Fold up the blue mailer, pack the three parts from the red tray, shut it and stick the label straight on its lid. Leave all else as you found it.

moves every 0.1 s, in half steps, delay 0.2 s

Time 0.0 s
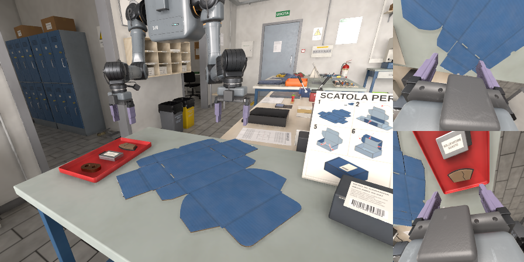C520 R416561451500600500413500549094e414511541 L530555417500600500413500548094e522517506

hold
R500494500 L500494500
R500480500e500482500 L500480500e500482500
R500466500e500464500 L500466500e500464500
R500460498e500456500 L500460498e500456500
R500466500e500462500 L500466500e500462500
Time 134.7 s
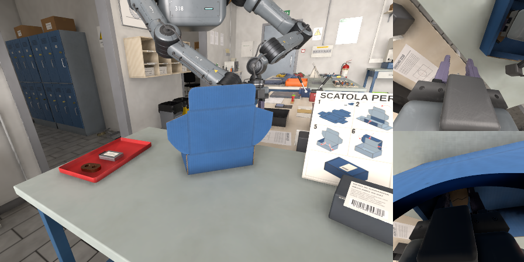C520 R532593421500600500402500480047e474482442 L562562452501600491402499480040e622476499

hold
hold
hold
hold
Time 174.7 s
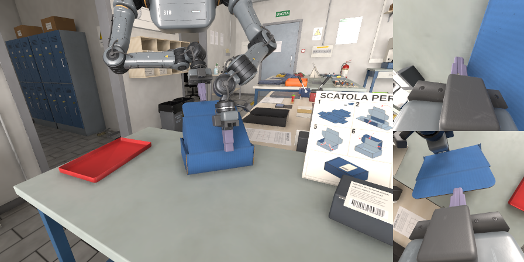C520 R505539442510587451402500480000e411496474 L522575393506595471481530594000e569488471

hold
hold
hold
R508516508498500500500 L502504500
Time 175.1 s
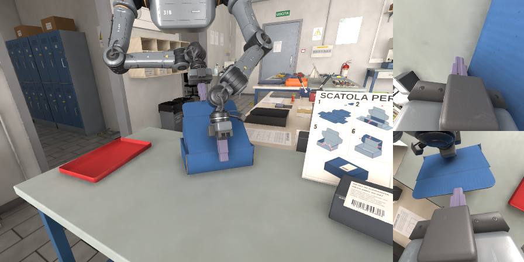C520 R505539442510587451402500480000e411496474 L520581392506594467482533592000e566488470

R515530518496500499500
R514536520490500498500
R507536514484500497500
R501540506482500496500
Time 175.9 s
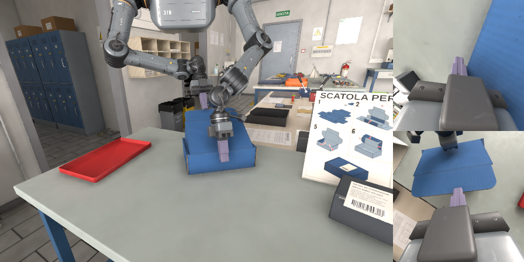C520 R507550447512579440402500480000e417488462 L520581391507594466482534592000e565488470

R506548462
R502530480
R500510492
hold
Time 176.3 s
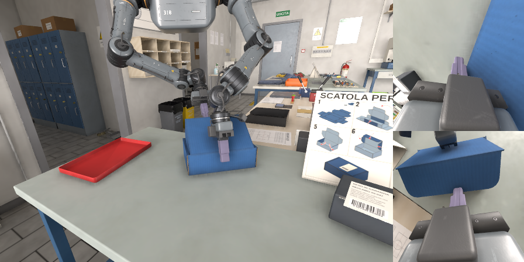C520 R508561442513575435402500480000e420489463 L520581391507594466482534592000e566488470

hold
R507508487506502501500 L499508506
R513514478512504501500 L500510502500504500500
R516516475514506501500 L502512498
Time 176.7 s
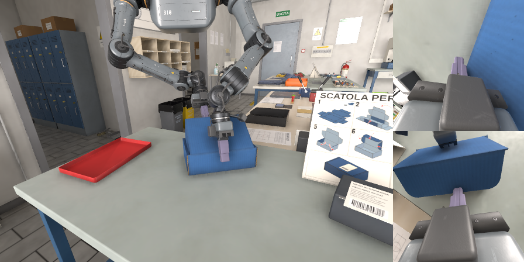C520 R508562442513575435402500480000e420490464 L520581391507594466482534592000e565488470

R518514473516504501500 L505512497500504502500
R513512478518502502500 L505512497
R507510485520500502500 L504510499
R503508488522500503500 L504510501
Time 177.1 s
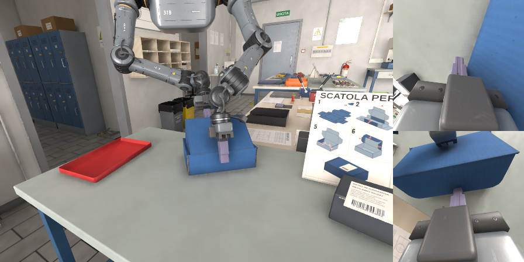C520 R510565437509582443401500484000e419496474 L520582390505594467485533593000e565487469

R502508490522500503500 L504510501
R501514494525500506500 L504514499
R500518500528500504500 L505520497
R499518504524500503500 L503520497
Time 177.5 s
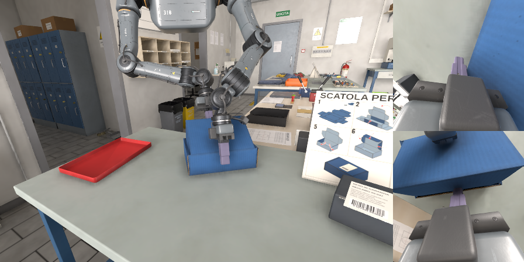C520 R511567435507590457401500484000e422501484 L520583389505594467485533593000e564487468

R497518505516500503500 L503518497
R500510502508500502500 L503518497
L503518497
hold
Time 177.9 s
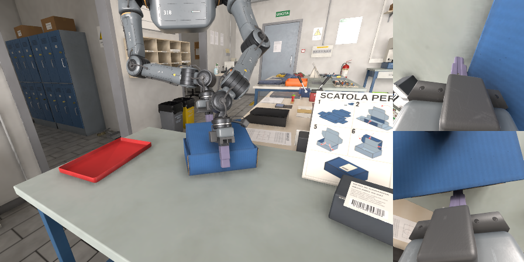C520 R511571436504596473401500484000e429504492 L520586389505594468485533593000e561487467

hold
hold
R498488510492500498500 L503510497
R495476521488500497500 L504514493
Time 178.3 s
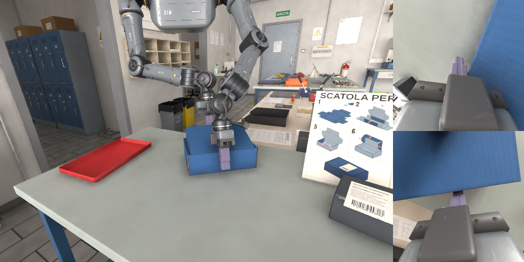C520 R511572436504597475401500484000e430504493 L520587388505594468485533593000e560487467

R495458513492500498500 L503514495
R501446496
R508466465 L504494501500500500500
R510498445 L507472504506500499500
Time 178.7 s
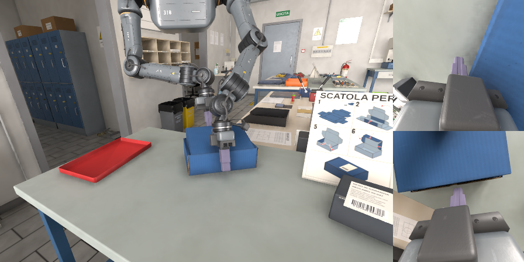C520 R510566439505595470401500484000e425504492 L521588387505595468485533593000e559487466

R509528457 L532446505518500502500
R503546478 L558430505528498504500
R500546492 L570430507528498504500
R498534498 L563440512523500505500
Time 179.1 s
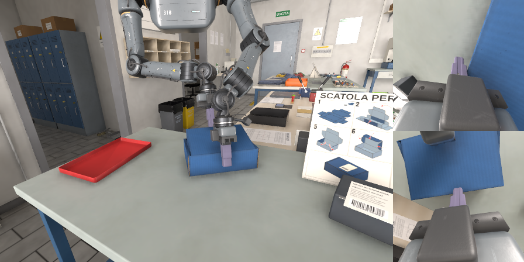C520 R512564431505595470401500484000e429503490 L523582388504597475485526595000e562485465

R500526500 L539464511516500503500
R500522500 L514488503
hold
hold
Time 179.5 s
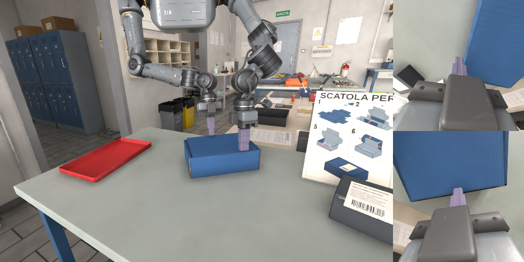C520 R512573429505595470401500484000e431503489 L536570390501600490484510598000e567481462

hold
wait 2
L502500500
hold
L500502502
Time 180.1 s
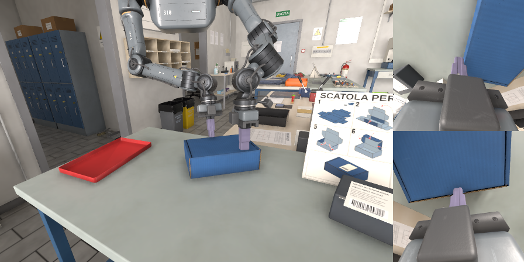C520 R512574429505595470401500484000e431503489 L536569390501600491484509598000e567480462

hold
hold
R491488496498502502500 L525490489496494491500
R483474494 L549480480492488482510
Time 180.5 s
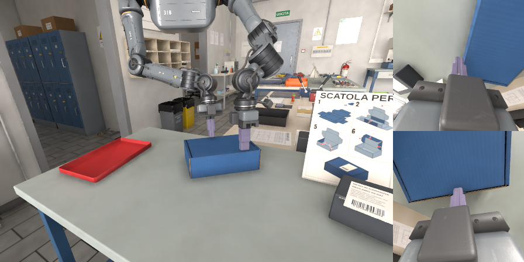C520 R512574429505595470401500484000e431503489 L536570390501600491484509598000e567480462

R481468492496504499500 L559476474490486479507e518486492
R481470492496504499500 L559478476490486479500
R481470492496504501500 L557478476490486479500
R479468493496504501500 L556478478492486480500
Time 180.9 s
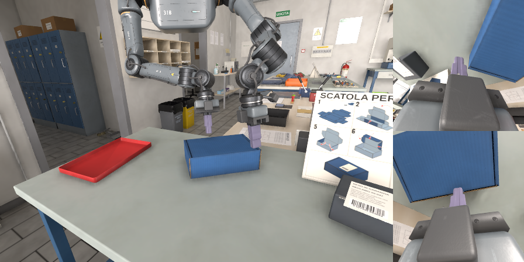C520 R508569428504594467401500486000e428503489 L546566386515598486477517596003e570479461

R472466490494506501500 L556474478490486479500
R462464486491508502500 L555470481488486481505
R458462485491508502500 L553468483488486481500
R460462485494508501500 L555468481486484480506
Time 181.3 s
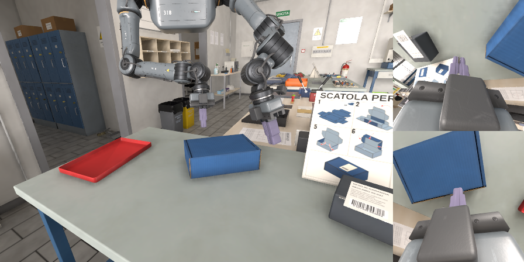C520 R503561426502593463400499490000e422503488 L558560381531593481471528591004e573476460

R461464483494508501500 L553468481486486480500
R458464485491508502500 L555468483488486481500
R454464484489508502500 L552464485486486480500
R451466481489510502500 L548462486485486482503
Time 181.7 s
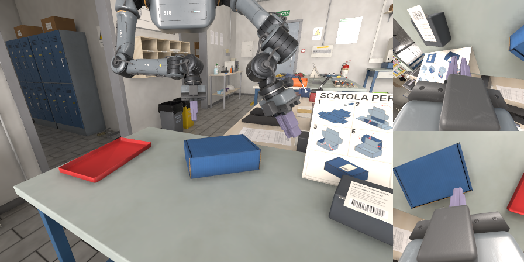C520 R494553423499591458400498496000e414502486 L571553377546586477466541584010e576474460

R452470483491510502500 L548462488485486482500
R453470481491510502500 L550462488483488482500
R453470481489508502500 L550460488483488482500
R453468481490508500500 L549460490483486482504
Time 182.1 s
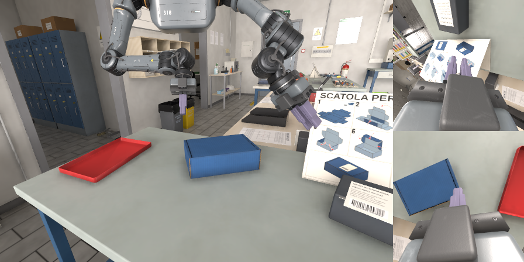C520 R483545419495587451400496504000e404498482 L581545374560575473464555575013e580472460

R451462481492510500500 L545458491483488482500
R451458483491510502500 L544456493483488484500
R452456483489510502500 L544456493481488484500
R451456481489510502500 L544456495481488484503
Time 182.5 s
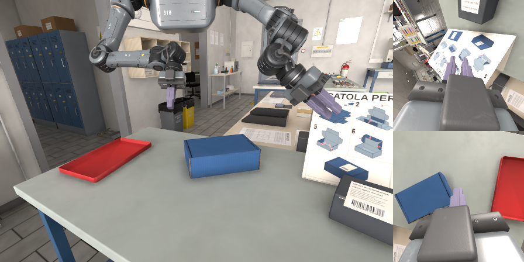C520 R472537415491583445401497511000e395494479 L592536372572563471466569564017e584469461

R451456481491510502500 L540456496481490484500
R452454483491510502500e464478498 L542454497481490484500
R452454483489510502500e464476498 L539454498481490484500
R451456483489510502500e464472496 L537454500481490484503
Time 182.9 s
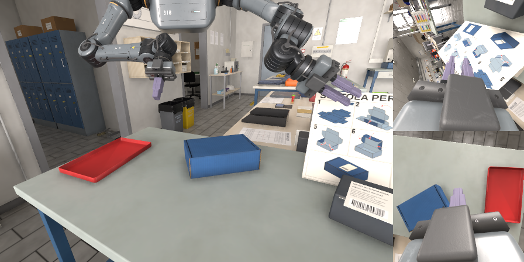C520 R462527411486579440402496519000e386487475 L601526371581549469470581550020e589466461

R451454481491510502500e464474496 L534454501481490484500
R451454483492510500500e468474497 L536454504481490484500
R452456483490508500500e467472499 L536454504481492485500
R452456483489508502500 L534452503481492485504
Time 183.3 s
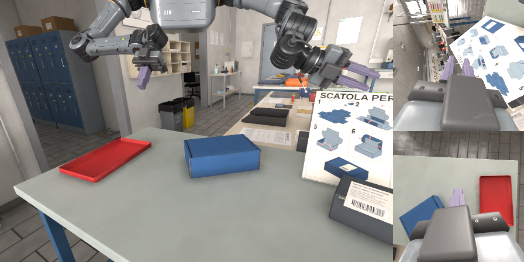C520 R451517407480574436404497526000e378482475 L610515371589534470477591535023e593461461

R456460484491508502500 L532454505481492484500
R460464485493508503500 L529454506479492483500
R462466487494508501500 L528454510479494485500
R464466488492508500500 L528454510479494485503
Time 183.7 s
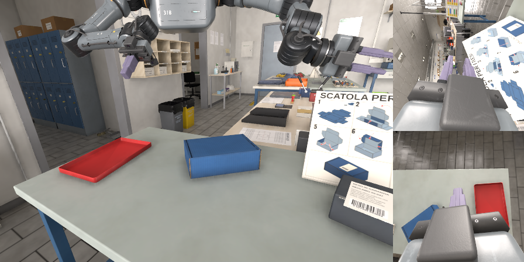C520 R441508404476569432405498532000e371476475 L617505372594519471487597520027e596456461

R464466488491508502500 L528454510479494483500
R466468486493506503500 L525456508481494485500
R479480493496504501500 L515472505490496492500
hold
